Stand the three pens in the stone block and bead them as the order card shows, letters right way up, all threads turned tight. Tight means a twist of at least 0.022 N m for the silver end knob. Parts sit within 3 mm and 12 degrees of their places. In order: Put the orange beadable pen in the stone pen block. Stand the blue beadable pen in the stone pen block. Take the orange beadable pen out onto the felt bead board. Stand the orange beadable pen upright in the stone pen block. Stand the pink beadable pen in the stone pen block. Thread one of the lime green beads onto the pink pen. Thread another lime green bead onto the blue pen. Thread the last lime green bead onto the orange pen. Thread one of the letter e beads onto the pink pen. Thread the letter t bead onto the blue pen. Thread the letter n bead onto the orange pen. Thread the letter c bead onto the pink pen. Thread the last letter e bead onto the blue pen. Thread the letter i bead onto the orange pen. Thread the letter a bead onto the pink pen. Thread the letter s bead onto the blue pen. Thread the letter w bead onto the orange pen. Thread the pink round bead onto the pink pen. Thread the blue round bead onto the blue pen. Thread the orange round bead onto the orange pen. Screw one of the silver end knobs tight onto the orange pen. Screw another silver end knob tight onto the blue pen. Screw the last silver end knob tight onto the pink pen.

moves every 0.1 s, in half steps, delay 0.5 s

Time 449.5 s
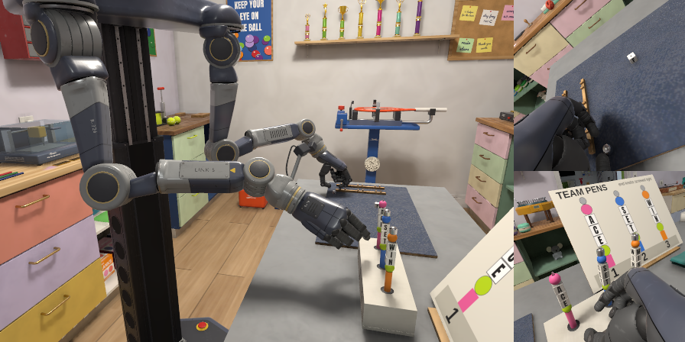C516 R548580403571566524543486411013t515527624i515567626m507544574r490540566l479539559e422553406 L563598524500600499401500512013t517473607i517433608m506456574r490460566l479461559e468557500

L498516504
L497518501
L496516498
L498508499
L498504499
hold
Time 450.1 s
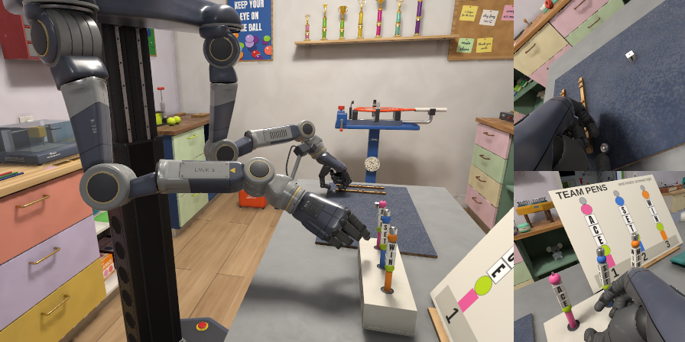C516 R548580403571566524543486411013t515527624i515567626m507544574r490540566l479539559e422553406 L563599524500600500401500512013t517473607i517433608m506456574r490460566l479461559e467557500

hold
L497498501t500496500i500504500
Lt500495500i500505500
Li500505500
Li501505500
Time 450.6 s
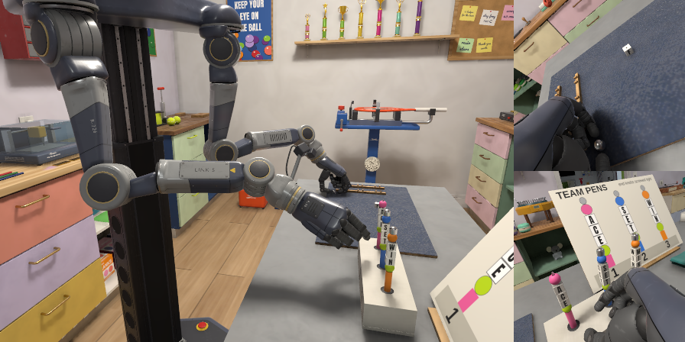C516 R548580403571566524543486411013t515527624i515567626m507544574r490540566l479539559e422553406 L563603524500600499401500512013t517473607i517433608m506456574r490460566l479461559e467557500

Lt500499500i500505500
Lt500498500i500505500
Lt501497500i501505500
Lt500501499i500501499
Lt500500498i500502498m500500499r500500499l500500499
Lt500499499m500500498r500500498l500500498
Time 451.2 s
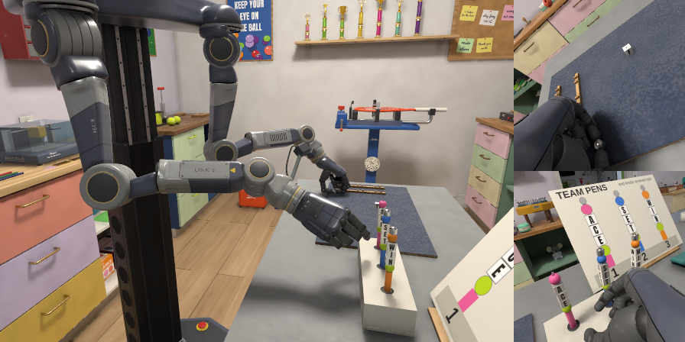C516 R548580403571566524543486411013t515527624i515567626m507544574r490540566l479539559e422553406 L563603524500600499401500512005t517468607i518439608m506456574r490460566l479461559e467557500

Lm500500497
Li500502500r500499498
Ll500500499
R499500502 L498496499
R504502502 L498484499
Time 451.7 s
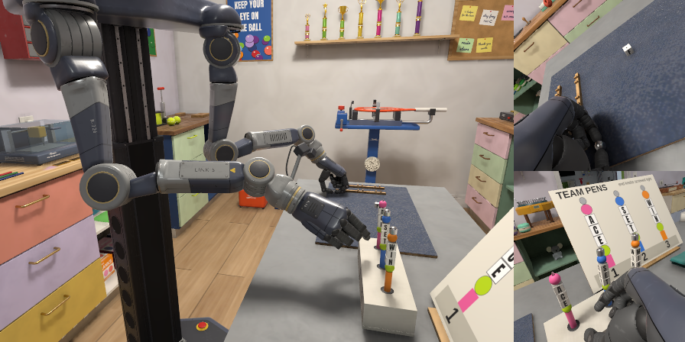C516 R548580403571566524543486411013t515527624i515567626m507544574r490540566l479539559e422553406 L563603524500600499401500512003t517468606i518443608m506456574r490460565l479461559e467557500

R512504504 L498468499500502500500
R520506506 L497446494
R527508509 L498430483500502500500
R530510511 L498426456
R530512511 L497428433500502500500
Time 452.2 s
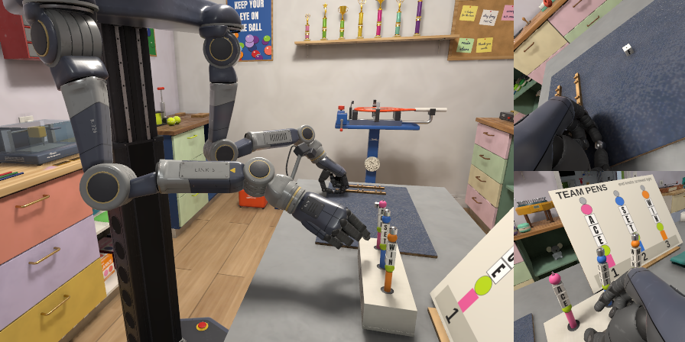C516 R548580403571566524543486411013t515527624i515567626m507544574r490540566l479539559e422553406 L563603524500600499401500512002t517467606i518443608m506456571r490459563l479461557e467557500

R525510509 L493436418500504500500
R519506508 L494446409
R513504505 L495452405499502502500
R507502504 L496456403499504502500
R502500501 L496458401
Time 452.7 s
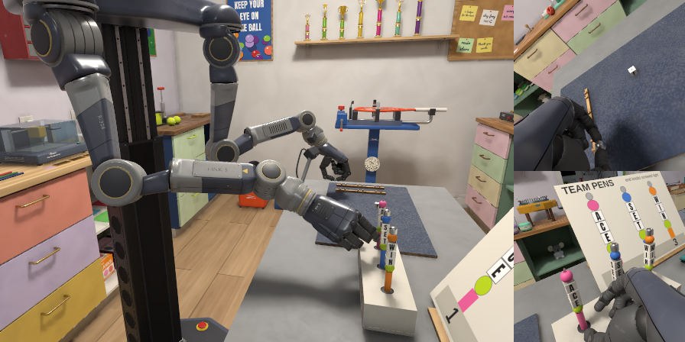C516 R555582406571566524543486411013t515527624i515567626m507544574r490540566l479539559e429550405 L563588519501600500401501513002t517467606i518443608m506456571r490459563l479461557e468557500

R500500500t500504500i500496500 L496458401500502500500
Rt500505500i500495500 L496460401498504499500
R497498501t500505500i500495500 L496462401
Rt500504500i500494500 L494462400500504500500
Rt500504500i500494500 L494462400
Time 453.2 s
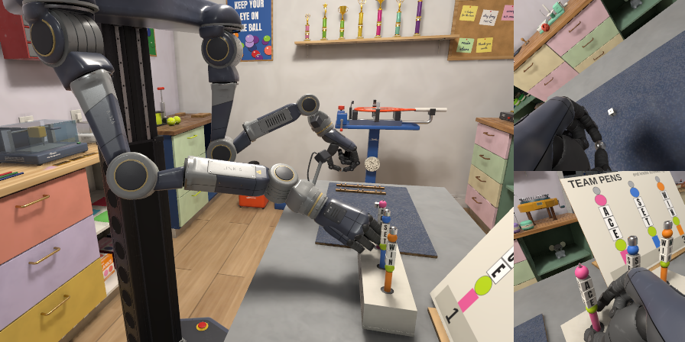C516 R560585407571566524543486411013t515527624i515567626m507544574r490540566l479539559e435548405 L563573494500600500401500516002t517467606i518443608m506456571r490459563l479461557e469557502

Rt500504500i501494500 L496466399500502500500
Rt500504500i501495500 L495468398500504500500
Rt500503499i501495498 L495470398
Rt501510496i502488495m500500497r500500498l500500499 L496476396498504499500
Rt502516494i503483493r500500497l501500497 L496484396
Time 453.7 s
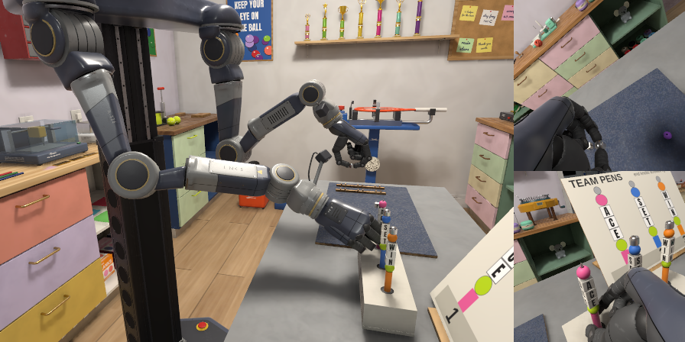C516 R561585407571566524543486411005t515533624i515560626m507544574r490540566l479539559e436548406 L562563467500600500402500519002t517467606i518443608m506456571r490459563l479461557e479557499

Rt501517494i503483493m500500497r500500497 L495488398
Ri503483493m500500497r500500497l501501497 L494492404500504500500
Rt501513495i502485494m500500497r500500497 L494500416e528476463
Rt500508498i500490497m500500497r500500497l500500498 L495510436498502499500
Rt500506498i499492497m500500497r500500497l500500498 L496520455
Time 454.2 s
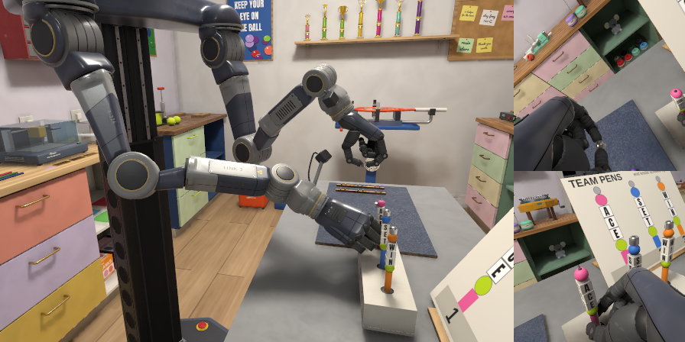C516 R561585407571566524543486411000t515535624i516557626m507544574r490540565l478539559e436548406 L561555438500600500402500522002t517467606i518443608m506456571r490459563l479461557e493553488

Rm500500497l500500498 L496520473
Rt501507498m500500497r500501498l500501498 L498516487
Rm500500497 L497510496
hold
R497498501r499501499 L497500501
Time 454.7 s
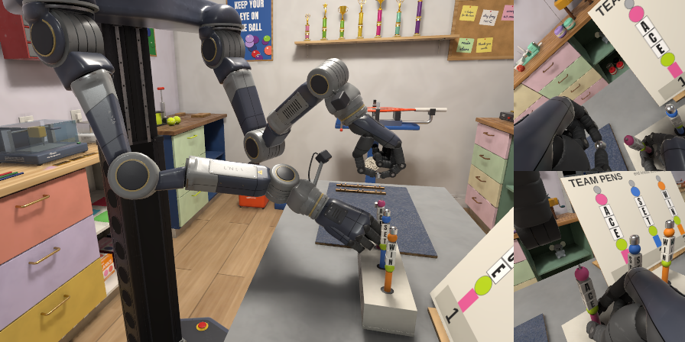C516 R561585407571566524543486411000t516536624i517556626m507544568r490540560l479540555e436548406 L561555414500600500403500524002t518467606i518443608m506456571r490459563l479461557e501546477

hold
hold
hold
hold
L498500504
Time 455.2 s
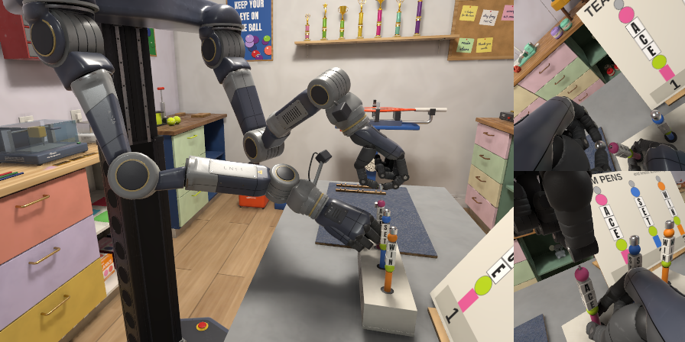C516 R561585407571566524543486411000t515535624i516556626m507544564r490541557l479541552e436548406 L561559410500600499403500524002t518467606i518443608m506456571r490459563l479461557e500546476

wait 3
L498502499
L501506498
L502510496
L502512496
L501512498
L500512500
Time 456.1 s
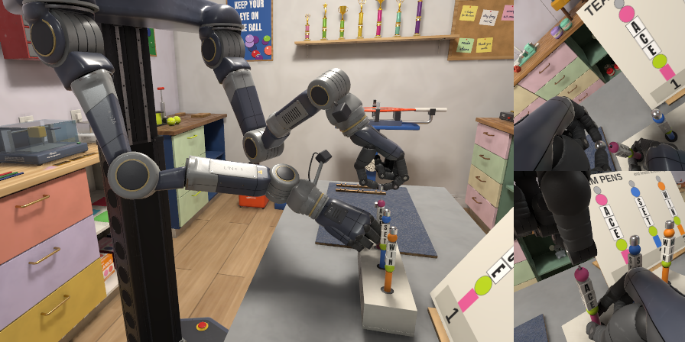C516 R561585407571566524543486411000t515535624i516556626m507544564r490542557l478541552e436548406 L561559410500600499403500524002t518467606i518443608m506456571r490459563l479461557e500547476

L498508499
L497506501
hold
L496500500
hold
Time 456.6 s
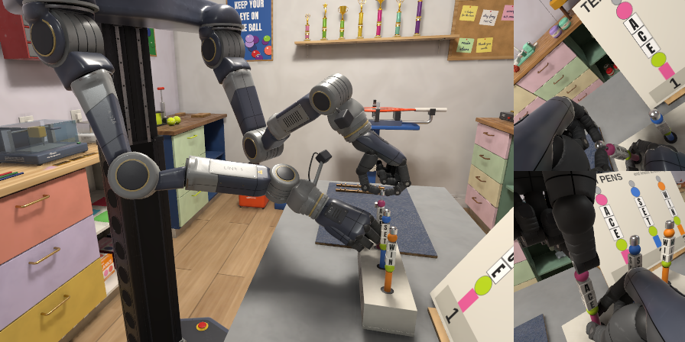C516 R561585407571566524543486411000t515535624i516556626m507544564r490542557l478541552e436548406 L562562409500600500403500524002t518467606i518443608m506456571r490459563l479461557e500547476

hold
L497498501
hold
hold
Li500499500m500500501r500500501l500500501
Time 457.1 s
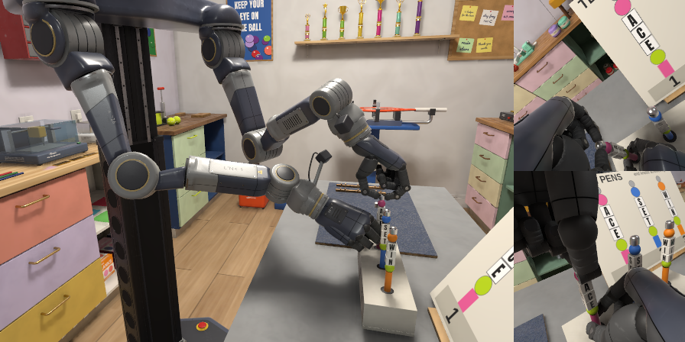C516 R561585407571566524543486411000t515535624i516556626m507544564r490542557l478541552e436548406 L562564409500600499403500524002t518467607i518443608m506456571r490459563l479461557e499547477

Lt500502500i500496500m500500503r500500502l500500502
Li500496500r500500503l500500503
Lt501502500m500499503r500500503
Lm500499503l500500502
Lr500500502
Lt501500500r500500502l500500501
Lt501499500i500502500m500500501
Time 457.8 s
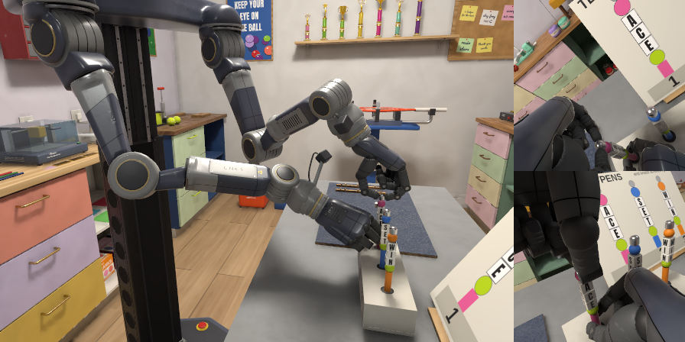C516 R561585407571566524543486411000t516535624i516556626m507544564r490542557l478541552e436548406 L562564409500600499403500524003t517467607i518441609m506457572r490459564l478461558e499547477

Lt500497499i500505499m500500501r500500501l501500501
Lt500495499i501506499m500500501r500500501
Lt499496499l500500501
Lm500500501
Lt498498499i501503499
Lt497497499i502503499
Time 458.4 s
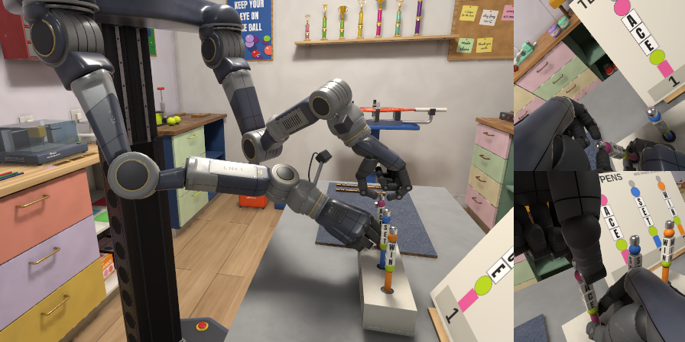C516 R561585407571566524543486411000t516535624i516556626m507544564r490542557l478541552e436548406 L562564409500600499403500524007t519469607i518439609m506456576r490459568l478461561e499547477

Lt496497500i503503499r500500501
Lt496496500i503504499l500500501
Lt497496499i503504499
Lt498496499i502504499m500499501
Lt498496499i501504499
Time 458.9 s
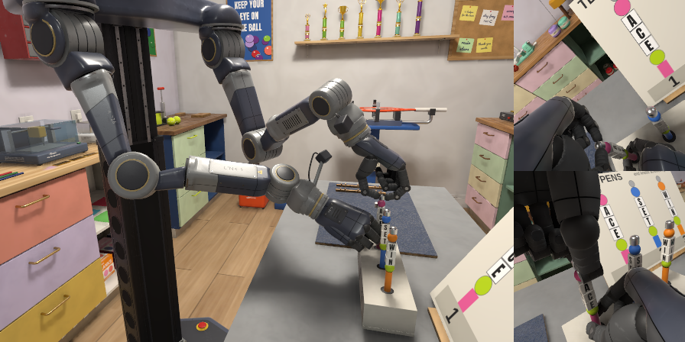C516 R561585407571566524543486411000t516535624i516556626m507544564r490542557l478541552e436548406 L562564409500600499403500524002t518466606i519443609m506456578r490459569l478461562e499547477

Lt498499500i502500500
Lt496502500i503497500
hold
Lt501503500i500496500
Lt506503500i495496500
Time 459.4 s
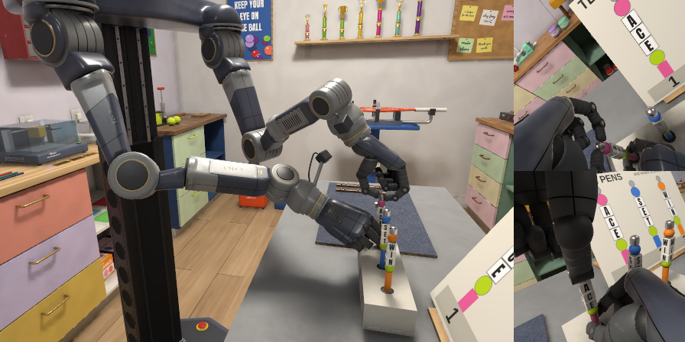C516 R561585407571566524543486411000t516535624i516556626m507544564r490542557l478541552e436548406 L562564409500600499403500524000t511465607i525445609m506456578r490459570l478461563e499547477

Lt509503500i491496500
Lt509502500i492497500
Lt506500500i496500500
Lt503498499i499504499
Lt500496499i500506499
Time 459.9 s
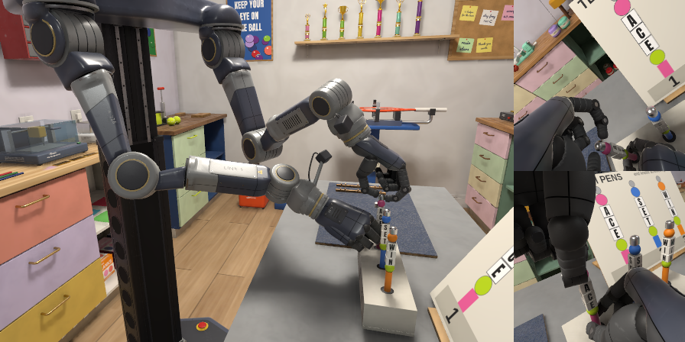C516 R561585407571566524543486411000t516535624i516556626m507544564r490542557l478541552e436548406 L562564409500600500403500524003t508466607i528442609m506455579r490459570l478461563e499547477

Li500505499
Lt499497500
Lt498498500
Lt497498499i502503499
Lt497497499i503503499
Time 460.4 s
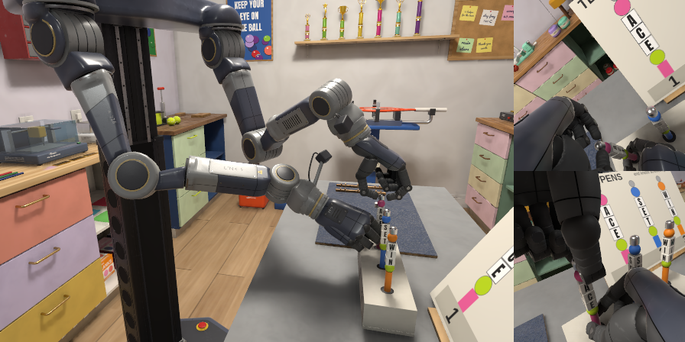C516 R561585407571566524543486411000t516535624i516556626m507544564r490542557l478541552e436548406 L562564409500600499403500524006t519468606i519440608m506455579r490459570l478461563e499547477

Lt496496499i503504499
Lt496496499i503504499
Lt497496499i503504499
Lt498495499i502504499
Lt498498500i502501500
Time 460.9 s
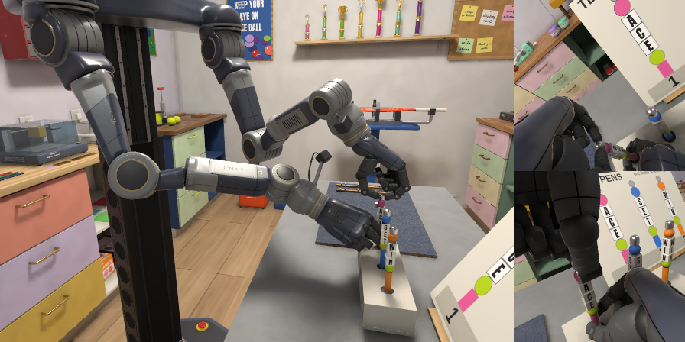C516 R561585407571566524543486411000t516535624i516556626m507544564r490542557l478541552e436548406 L562564409500600499403500524003t517466607i519443608m506455579r490459570l478461563e499547477

Lt497501500i503499500
Lt496503500i503497500
Lt498503500i501496500
Lt504503500i497495500
Lt509503500i493496500
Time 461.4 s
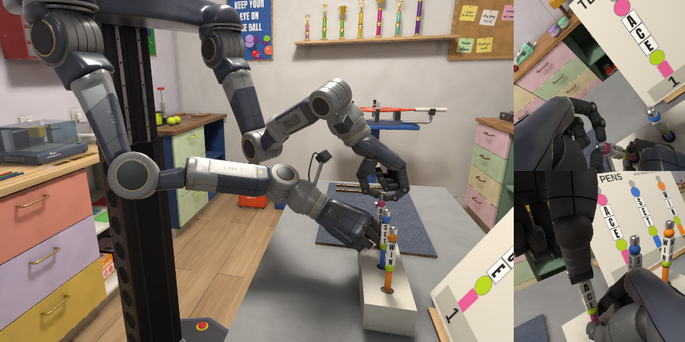C516 R561585407571566524543486411000t516535624i516556626m507544564r490542557l478541552e436548406 L562564409500600499403500524000t511464607i525445608m506455579r490459570l478461563e499547477

Lt511502500i491497500
Li493500500
Lt503499499i497503499
Lt500497499i500505499
Lt500496499i501506499
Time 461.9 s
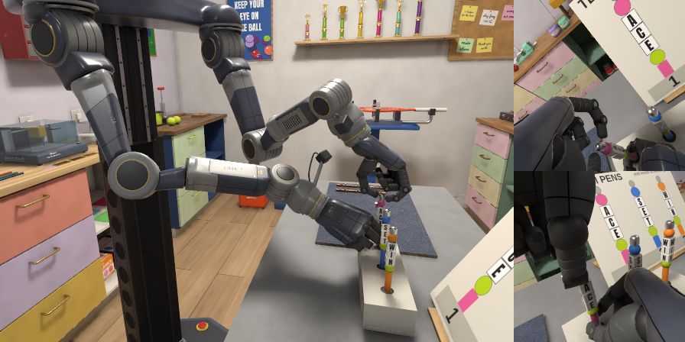C516 R561585407571566524543486411000t516535624i516556626m507544564r490542557l478541552e436548406 L562564409500600500403500524004t508467607i527441609m506455579r490459570l478461563e499547477

Lt499497500
hold
Lt497497499i501503499
L497500501t497497499i502503499
Lt496497499i503503499
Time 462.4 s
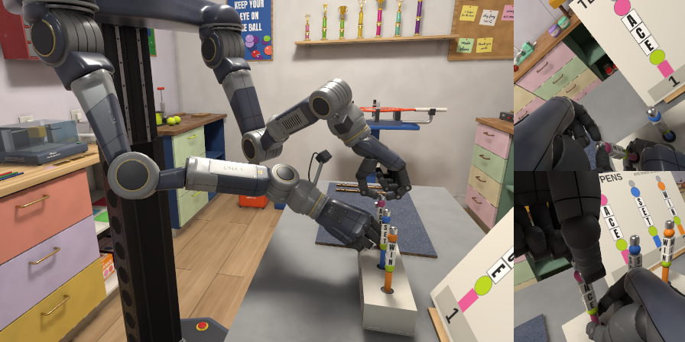C516 R561585407571566524543486411000t516535624i516556626m507544564r490542557l478541552e436548406 L562564409500600499403500524005t519468606i518441608m506455579r490459570l478461563e499547477

Lt497496499i504504499
Lt497496499i503504499
Rt499508498r500501500l500501500 Lt497495499i502504499
hold
Lt497500500i502500500
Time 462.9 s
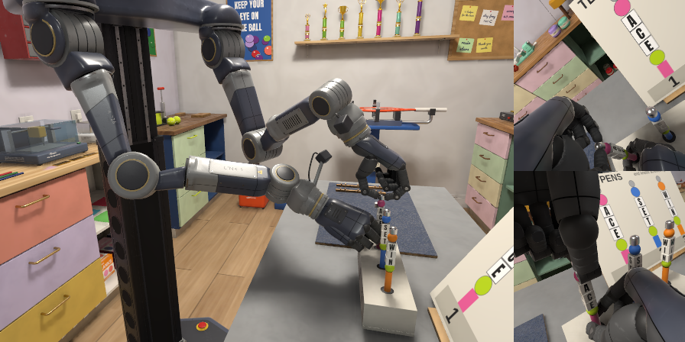C516 R561585407571566524543486411000t516535624i516556626m507544564r490542557l478541552e436548406 L562564409500600499403500524003t516466607i519443608m506455579r490459570l478461563e499547477

Lt497502500i504497500
Lt498503500
Lt502503500i499496500
Lt507503500i494496500
Lt510503500i491496500
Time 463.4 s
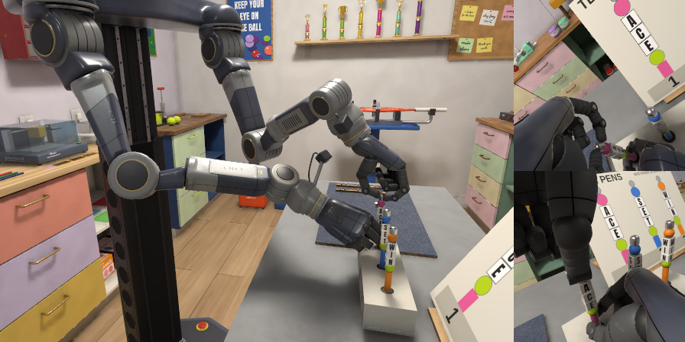C516 R561585407571566524543486411000t515535624i516556626m507544564r490542557l478542552e436548406 L562564409500600499403500524000t510464606i525445608m506455579r490459570l478461563e499547477

Lt508501500i492498500
Li496501500
Lt502498500i499504500
Lt500496499i500506499
hold
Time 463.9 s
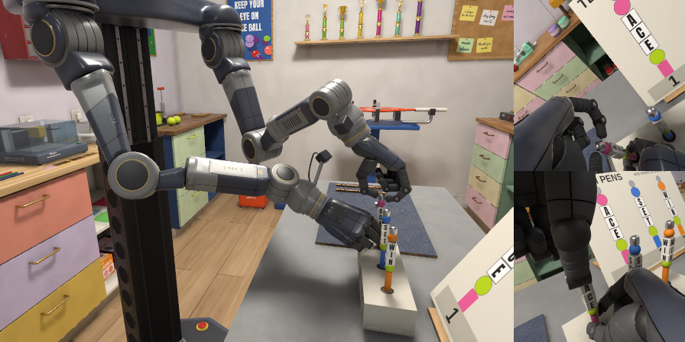C516 R561585407571566524543486411000t515535624i516557626m507544564r490542557l478542552e436548406 L562565409500600500403500524005t511467606i525440608m506455579r490459570l478461563e499547477

Li501503499
Lt498497500i501503499
Lt497497499i502503499
Lt496497499i503503499
Lt496497499i503504499
